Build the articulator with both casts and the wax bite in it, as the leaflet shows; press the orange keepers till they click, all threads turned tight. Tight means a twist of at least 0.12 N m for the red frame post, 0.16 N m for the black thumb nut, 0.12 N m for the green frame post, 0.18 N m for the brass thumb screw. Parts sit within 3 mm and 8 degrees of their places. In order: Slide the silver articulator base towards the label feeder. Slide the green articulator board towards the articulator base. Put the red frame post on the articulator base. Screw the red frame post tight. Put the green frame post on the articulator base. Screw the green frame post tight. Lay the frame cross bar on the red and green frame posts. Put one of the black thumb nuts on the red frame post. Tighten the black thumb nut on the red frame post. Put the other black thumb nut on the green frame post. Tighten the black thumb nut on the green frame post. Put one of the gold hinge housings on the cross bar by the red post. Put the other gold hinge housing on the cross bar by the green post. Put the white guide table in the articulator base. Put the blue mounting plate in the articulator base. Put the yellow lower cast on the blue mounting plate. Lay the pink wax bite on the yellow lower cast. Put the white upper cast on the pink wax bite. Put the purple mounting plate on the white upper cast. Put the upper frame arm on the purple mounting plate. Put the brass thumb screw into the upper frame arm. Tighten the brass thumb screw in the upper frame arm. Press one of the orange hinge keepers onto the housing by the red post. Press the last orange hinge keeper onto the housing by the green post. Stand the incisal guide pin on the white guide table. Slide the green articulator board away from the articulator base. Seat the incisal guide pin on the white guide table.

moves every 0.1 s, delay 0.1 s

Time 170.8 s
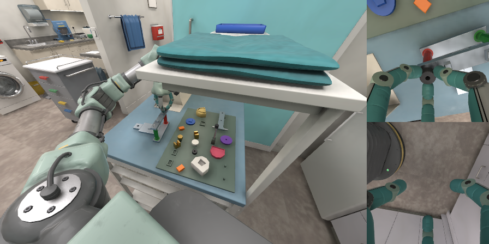C540 R622607210500600500581500441070t500457647i538522647m463521647e617555141 L477593385500600500493500400019t500518646i515491646m485492646e424561348 E534540

Re500499501 L499498499500564500500e493479497
L499498499500570500500
L499499499500571500500t500492496i491507495m508504496
L499499499500571500500t500491496i490508494m510505495
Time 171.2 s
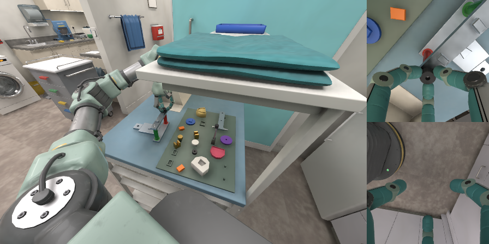C540 R622607210500600500581500441070t500457647i538522647m463521647e617554140 L477593385500600500437500422019t500517646i515491646m485492646e422556347 E534540

L499499499500571500500t500490495i489509493m511506494
L499498499499571500500
L499498499500571500500t500491496i489509494
L499498499500571500500
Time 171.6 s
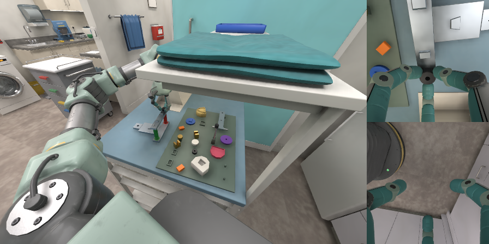C540 R622607210500600500581500441070t500457647i538522647m463521647e617554140 L477592385500600500400500493018t500517646i515491646m485492645e421552346 E534540

L499498499500572500500
L499498499500572500500
L499498499500572500500
L499499499500571500500
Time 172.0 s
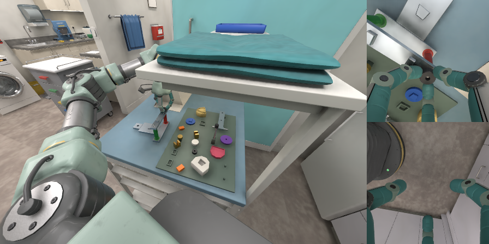C540 R622607210500600500581500441070t500457647i538522647m463521647e617554140 L477592385500600500428500569018t500517646i515491646m485492645e421548346 E534540

L499499499500571500500
L499499499500571500500
L499499499500572500500
L499499499500572500500
